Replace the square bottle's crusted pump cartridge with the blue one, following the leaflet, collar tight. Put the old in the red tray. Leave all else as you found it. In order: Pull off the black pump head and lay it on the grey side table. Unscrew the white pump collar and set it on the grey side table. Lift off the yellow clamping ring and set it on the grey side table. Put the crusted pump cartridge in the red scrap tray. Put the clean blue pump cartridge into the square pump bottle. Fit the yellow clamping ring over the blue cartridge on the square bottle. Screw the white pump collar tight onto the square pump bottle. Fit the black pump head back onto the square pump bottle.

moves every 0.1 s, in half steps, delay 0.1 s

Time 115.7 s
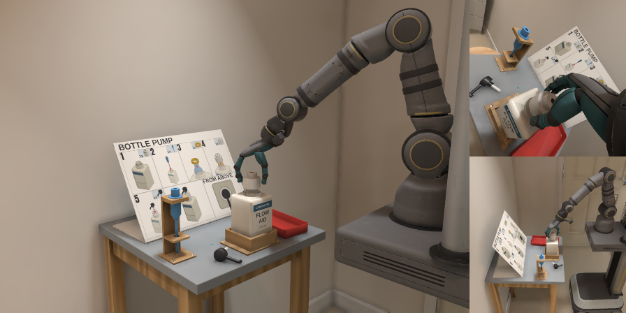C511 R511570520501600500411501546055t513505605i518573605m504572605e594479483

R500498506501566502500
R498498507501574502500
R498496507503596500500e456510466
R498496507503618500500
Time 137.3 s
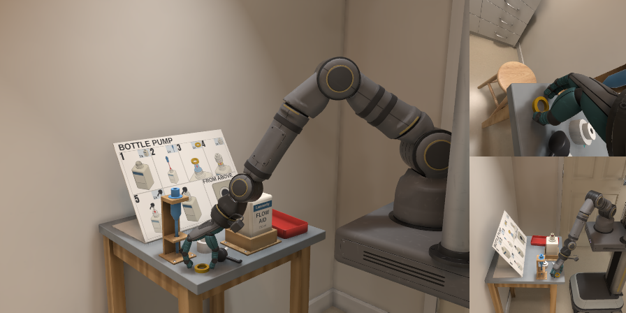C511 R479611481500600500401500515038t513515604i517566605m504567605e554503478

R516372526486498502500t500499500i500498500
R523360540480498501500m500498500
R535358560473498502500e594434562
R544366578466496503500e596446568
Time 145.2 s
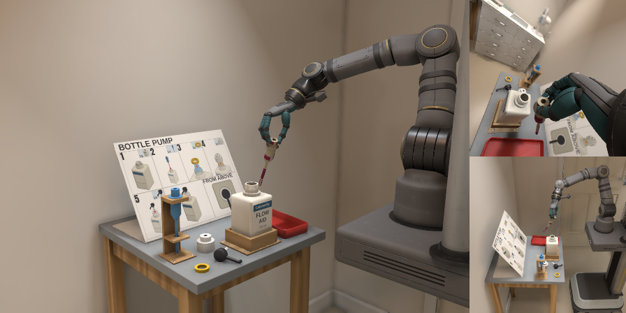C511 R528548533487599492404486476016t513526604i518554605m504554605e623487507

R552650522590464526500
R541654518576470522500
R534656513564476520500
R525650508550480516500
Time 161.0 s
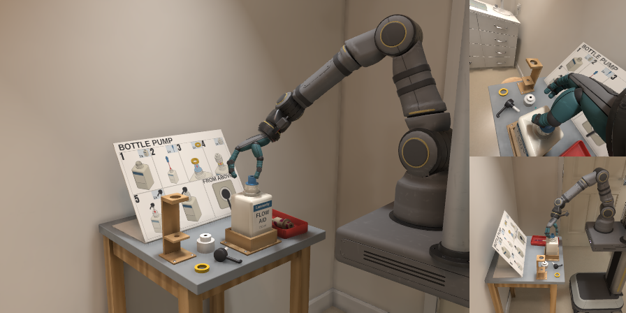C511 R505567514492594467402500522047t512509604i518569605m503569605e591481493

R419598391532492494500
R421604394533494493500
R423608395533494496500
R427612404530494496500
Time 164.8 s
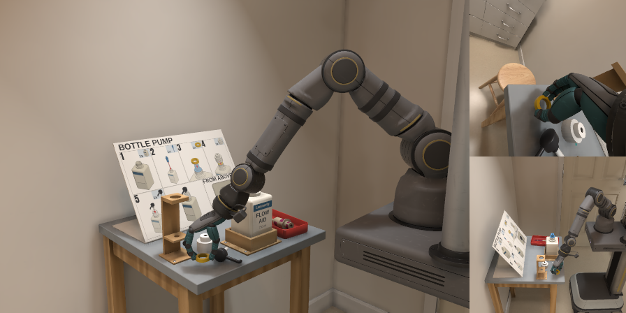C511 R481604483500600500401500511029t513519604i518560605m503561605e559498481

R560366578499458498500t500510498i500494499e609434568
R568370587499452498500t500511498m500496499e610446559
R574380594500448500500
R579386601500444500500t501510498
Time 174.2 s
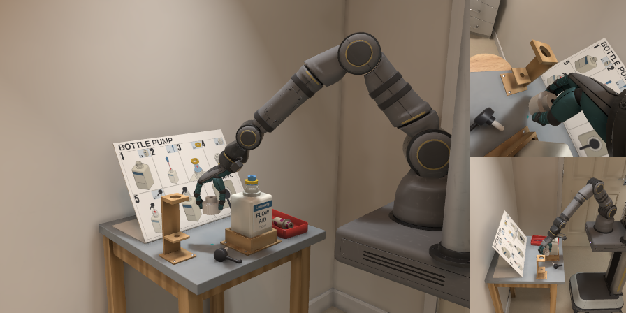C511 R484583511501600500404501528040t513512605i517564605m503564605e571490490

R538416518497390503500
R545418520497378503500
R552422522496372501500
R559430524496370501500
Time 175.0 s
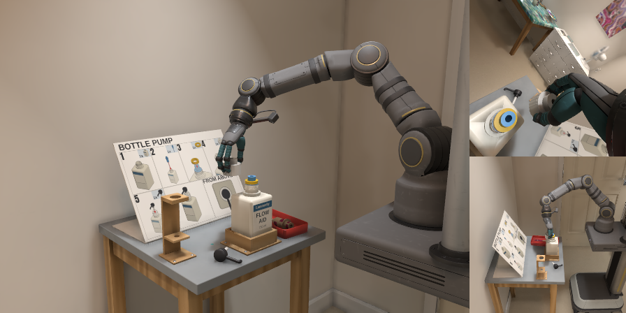C511 R500560517499600502448501415040t511512605i517564605m502565606e584496516

R566508526497412497500
R543524516497440497500
R522526508499464498500
R508522504
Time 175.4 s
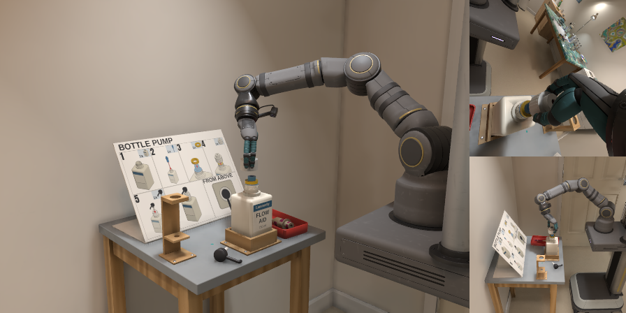C511 R511559521499600500498500400040t511512605i517564605m502565606e581502520

R503514500
R501508502
hold
R501502502
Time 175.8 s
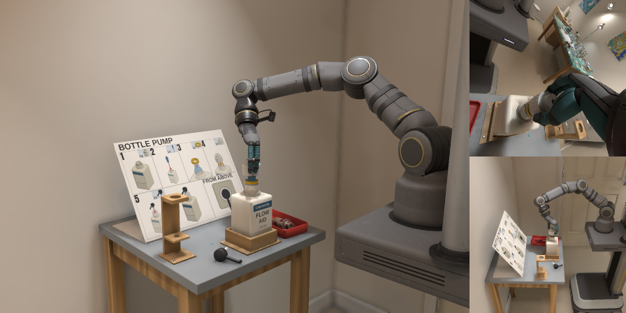C511 R512562522499600500505500400040t511512605i517564605m502565606e580504521

Rt503525494m502490497
hold
hold
R500506500
R502514499498500501500
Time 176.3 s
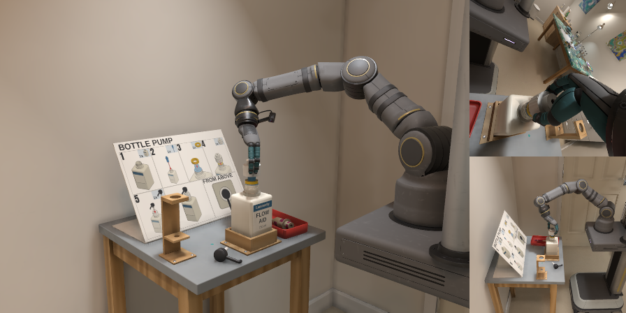C511 R512562522500600500505500400040t512512605i518563605m504565605e580504521

R502522499
R503524500
R501526502
R501526502
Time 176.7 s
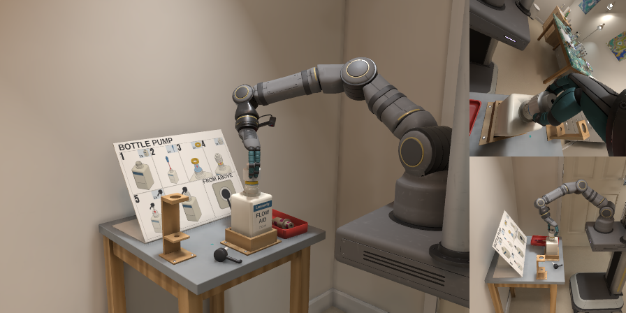C511 R512566521499600499505500400040t512512605i518563605m504565605e580505522

R500526500
R500522500
R500516500
hold
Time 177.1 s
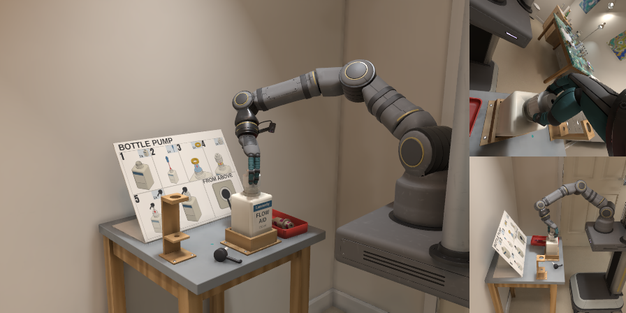C511 R512570521499600499505500400040t512512605i518563605m504565605e580506523

hold
hold
R501502502500516500500
R501502502500536497500
R501500502500566497500
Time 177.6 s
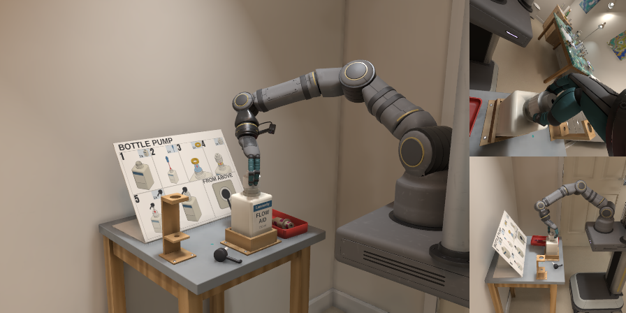C511 R512570521499600500504500400040t512512604i518563605m504565605e580506523

R500500500500590497500
R498500501500616500500t504526494i499484497m500490497
R497502500500632500500
R498502501500644500500
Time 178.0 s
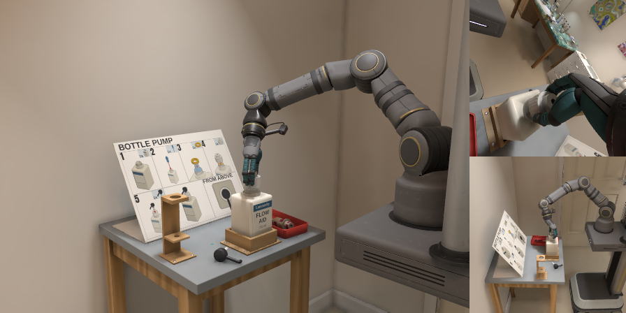C511 R512570521500600500462500407040t511512604i518563605m504565605e588499521

R498502501500648500500
R498502501500650500500
R498504501500646500500
R500502503500624500500
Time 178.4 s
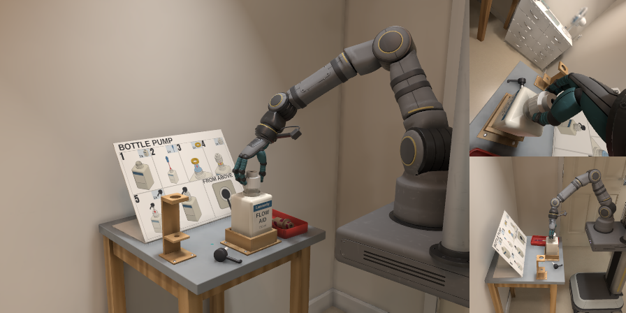C511 R511571521501600500407501462040t513512605i518563605m503564605e596486506

R500502503501598502500
R501502504501576502500
R501502502500566500500
R501502502500564500500
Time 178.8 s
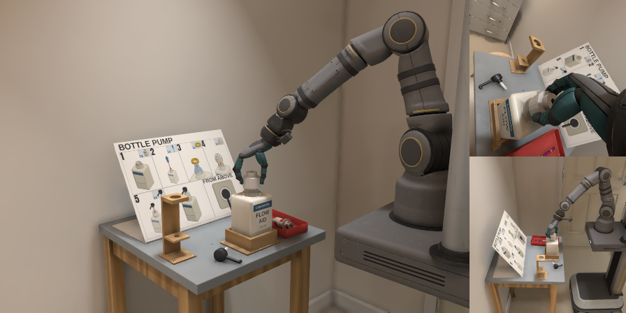C511 R511571521501600500403501523040t513512604i518564605m503565605e595480490

R501502502500564500500
R501502502500564500500
R500502503500566500500
R501502504500566500500e475504474
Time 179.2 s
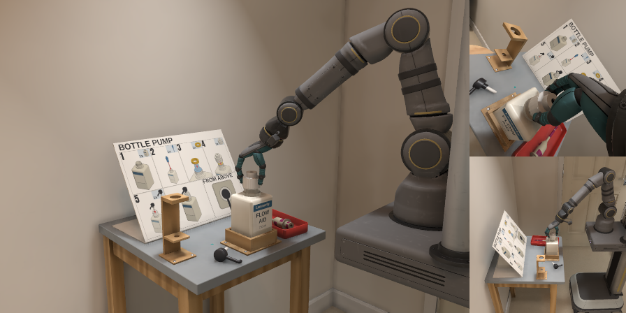C511 R510571521500600499416501555040t512512604i518564605m503565605e593479483

R501502504502584499500
R500502506502610499500
R500502506502634499500
R501502507503646500500
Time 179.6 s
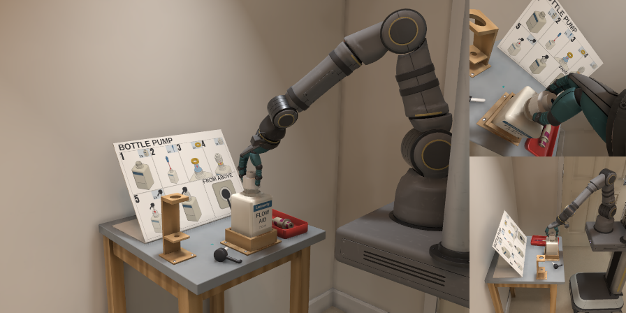C511 R510571521500600499447501585040t513512604i518564605m503565605e588480479

R502502506503648500500
R502502506502648499500
R504502505502648499500
R504502505500648497500
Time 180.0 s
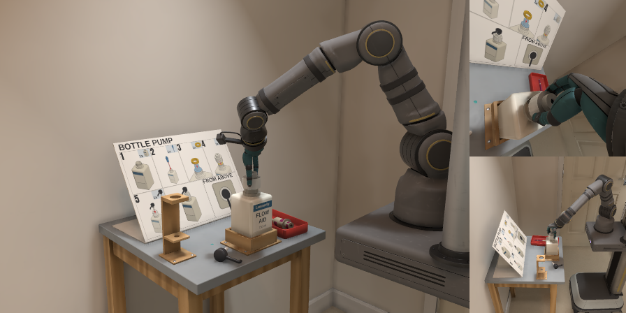C511 R510571522499600500525501597040t513512604i518563605m503564605e573486477

R504502505500642497500
R505502503499632498500
R504502502500608500500
R504502502500584500500t501523495i499486496m501492498
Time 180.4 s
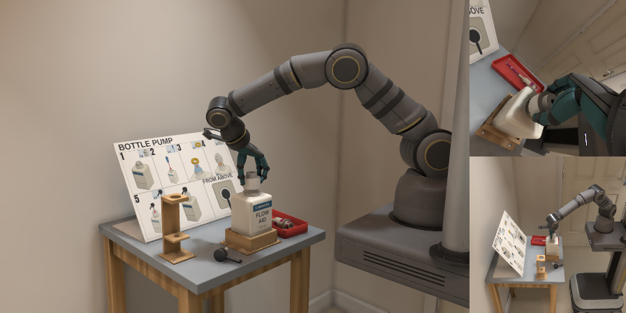C511 R511571523500600500587500550040t512512604i518563605m503564605e559498481

R503502503499556498500t500511499i500493499m500496500
R503502503499532498500t501500500i500501500m500501500
R501500502t501499500
Rt501499500i500502500m500502500
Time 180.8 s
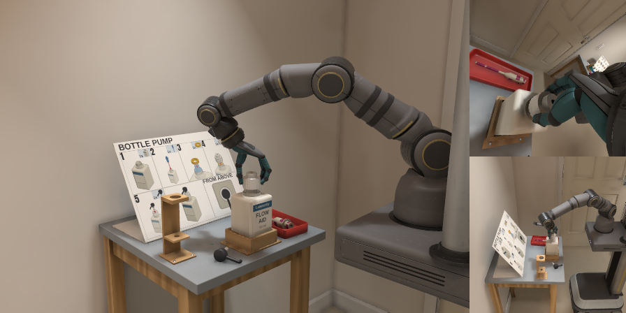C511 R511571523500600500599500514042t511511605i518564605m503565605e554505485

R501500502500490500500t501499500i500502500m500502500
R501500502500470500500t501497500i500504500m500504500
R498500501500442500500t501494500i500507500m500507500
R498498501500416500500t501496500m500505500
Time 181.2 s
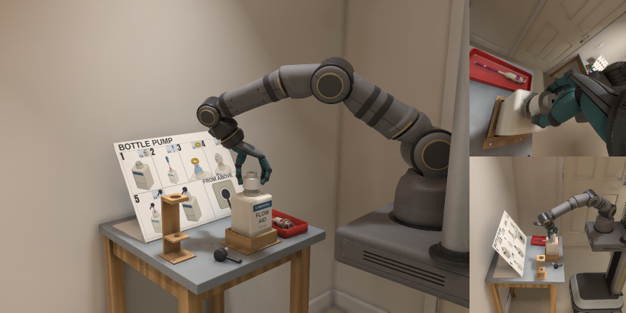C511 R511571523500600500599500517047t512508604i518567605m503568605e554504484

R497498500500392500500t500499500
R499498498500372500500t500501500
R499498498500360500500
R499498498500354500500
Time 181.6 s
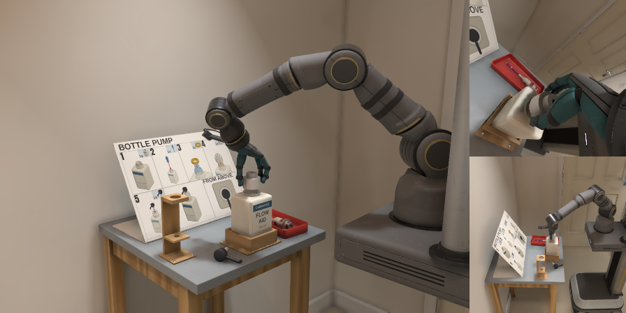C511 R511572523500600500576500565055t513505604i518573605m503573605e561496479

R497498497500352500500
R499498496500352500500
R500498494498354501500
R503500495498354501500
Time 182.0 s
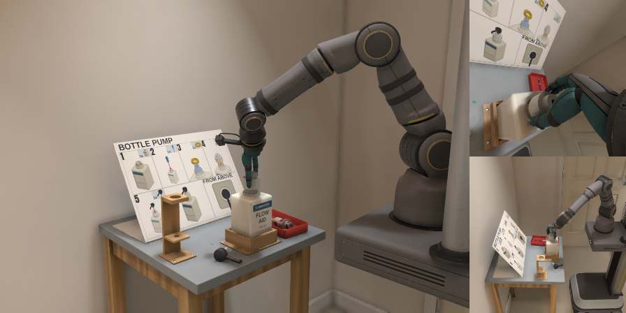C511 R510571522501600500505500600055t513506604i518573605m503573605e576485477

R503500495498372501500
R504498499498396501500
R501498502498418501500
R501498504498430501500e527496529
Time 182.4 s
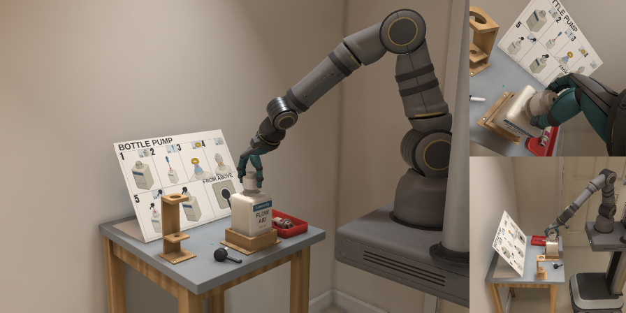C511 R511572521501600500436501577055t513506604i518573605m503573605e589480480

R501498504501434502500
R501498504501436502500
R503498503501438502500
R501500502500438500500
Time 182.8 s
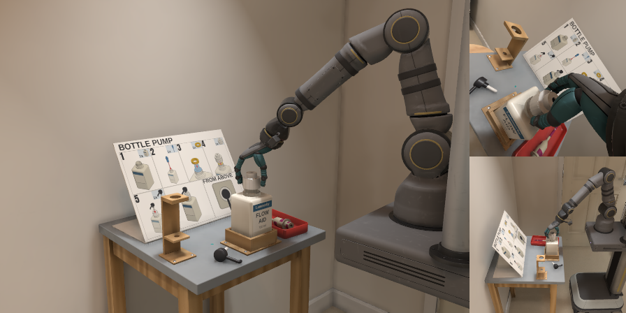C511 R511572521501600500412501547055t513506604i518573605m503573605e593479484

R501498502498438501500
R500498500498422501500e516516575
R500498500498398501500
R501496502498372501500
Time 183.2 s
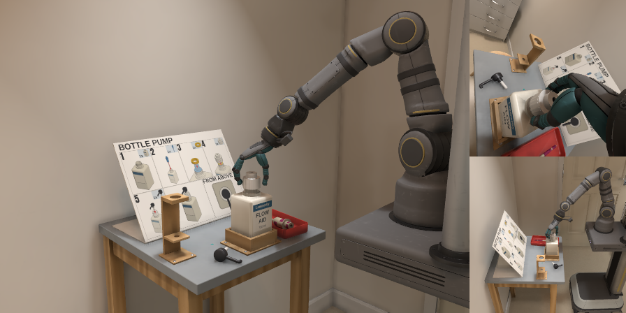C511 R511572521501600500401501514055t513506604i518573605m503573605e595480492

R501496504497358503500
R505498506498352501500
R506502508498352501500
R508504506500358500500
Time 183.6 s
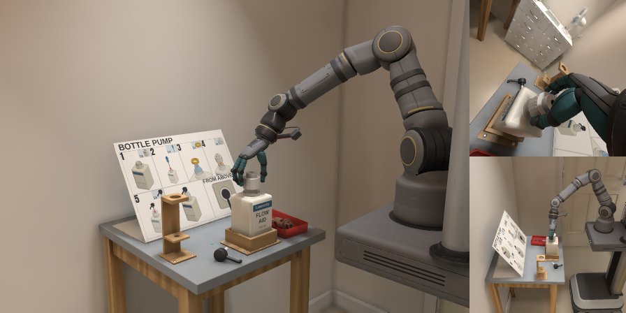C511 R511571521500600500417500444055t513506604i518573605m503573605e595489511

R505504506500368497500
R505504506500388497500
R504504505500412497500
R503504503500440497500t500506500i500494500m500494500
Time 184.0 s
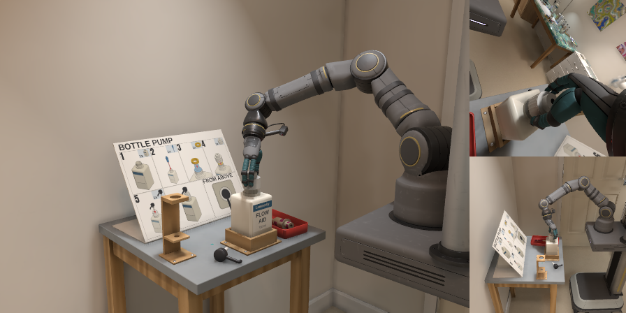C511 R512571521499600499478499403055t513506604i518573605m503573605e585502522

R501502502502464499500t500511500i500489500m500489500
Rt500504500i500498500m500499500
Rt501511499i500494499m500497499
R503500500502498499500t501519496i499489498m501495498
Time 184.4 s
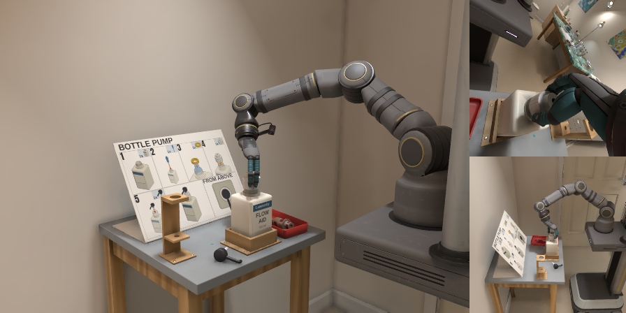C511 R512571522500600499505499400043t513511605i518567606m503567605e579507523

Rt501524494i499485497m501492498
Rt501523495
Rt501524494i500484497m500490498
hold
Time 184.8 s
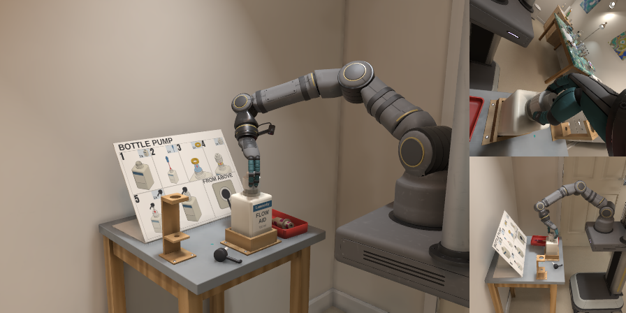C511 R512571522500600500506500400039t513514604i518565605m503566605e579507523

Rt500518496i499489498m500493499
Rt500519496
Rt500518497i499490499
R500500500500510500500m501494499
R500500500500524500500
R500500500500550500500
R499500498500578500500
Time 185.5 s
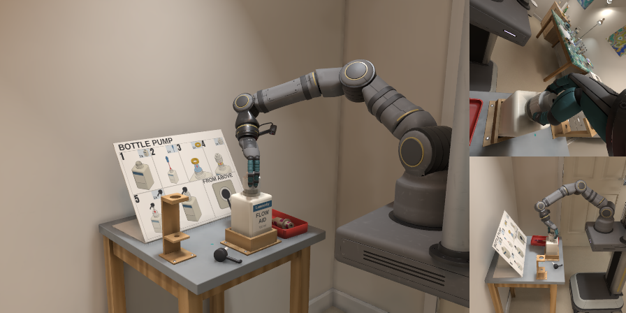C511 R512571522500600500499500400040t513513605i518565605m503566605e580506523

R499500498500604500500
R499500498500624500500
R497500500500638500500
R497500500500644500500t502521496i499488498m500493499
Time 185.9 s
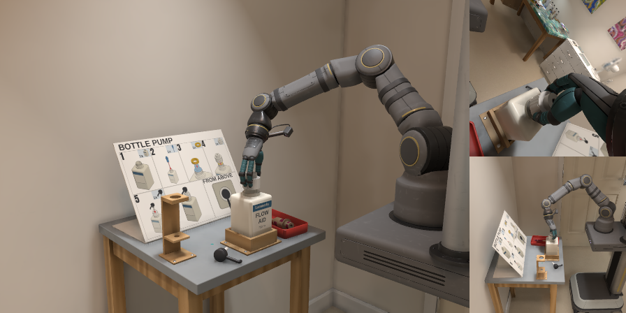C511 R512571521501600500445500416040t512513605i518565605m503566605e589497520

R496500501501648502500t502523494i499486497m500492498
R497502503501648502500t503525493i499485496m500491498
R498502504501634502500i499485497
R500500506501608502500
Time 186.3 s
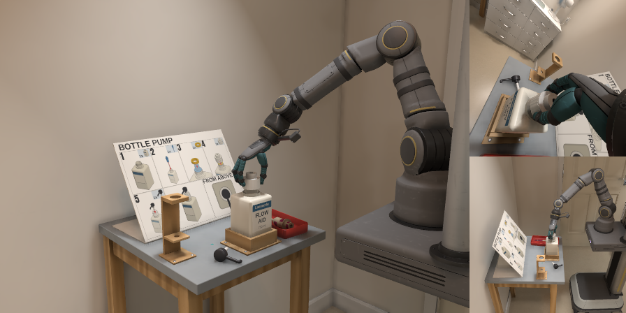C511 R511572520501600500401501483039t513514604i518565605m503566605e597484504

R500500506501584502500t502524494
R500500506500568500500
R498500504500564500500
R498500504500562500500
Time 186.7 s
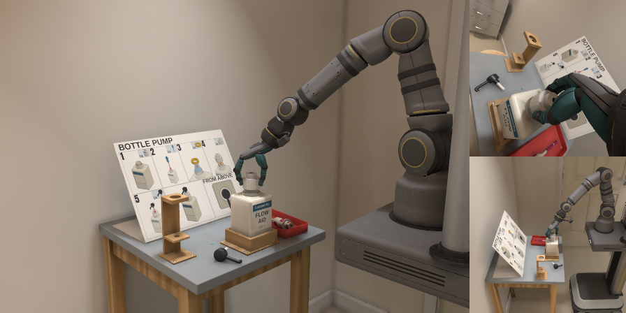C511 R511572521500600500405500532039t514514604i519565605m503567605e594480489

R498500504500562500500
R500500506500564500500
R500500506500566500500
R500500506502574499500
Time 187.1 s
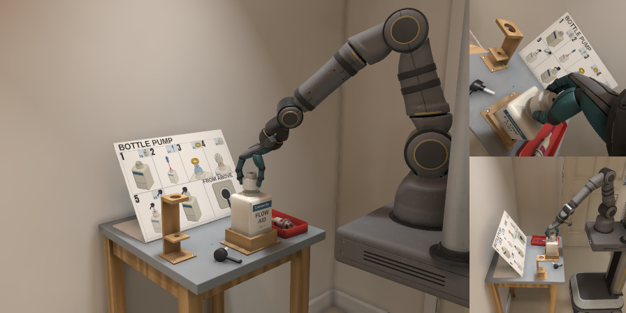C511 R510572521500600499421501562039t514514604i518565605m503567605e592479482

R499500508502598499500e456512472
R499500508502622499500t500523494
R499500508503640500500
R501500507503646500500
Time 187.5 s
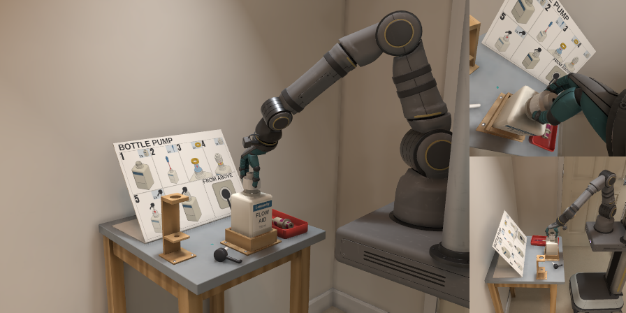C511 R510572521500600499465501594039t514514604i518565605m503566605e586481479

R504500507501648502500
R504502505500648500500
R504502505500650500500
R504502502499646498500
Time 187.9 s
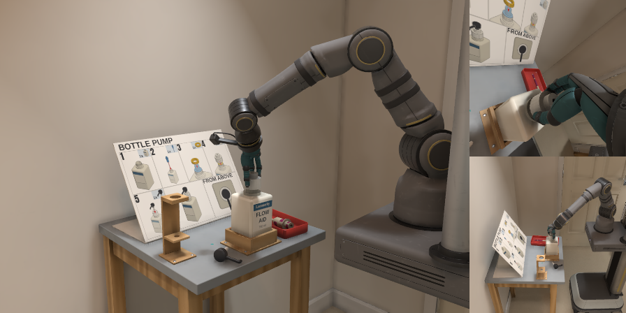C511 R510572523499600501544500590039t513514604i518564605m503566605e571488476

R506502500499636498500
R506502500497620500500
R506502500497596500500
R504502499497570500500t501517497i499490498m501494499
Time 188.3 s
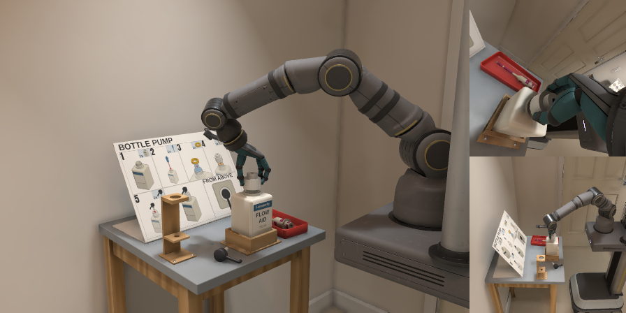C511 R511572523500600501593500536039t513513604i518564605m503566605e557500480

R503500500497542500500t500504500i500498500m500499500
R503500500497522500500t500499500i500501500m500501500
Ri500502500m500502500
R503500500498498501500t501500500i500503500m500503500
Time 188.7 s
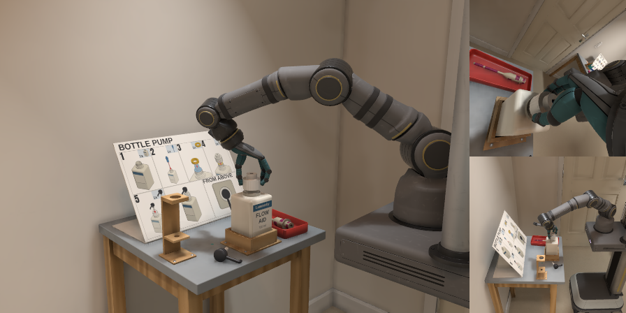C511 R511572523501600501599499512043t512511604i519565605m503567605e554505484

R501500502498480501500t500499500i500503500m500503500
R501500502498456501500t500494500i500506500m500507500
R498500501498428501500m500504500
R497500500500404500500i499504500
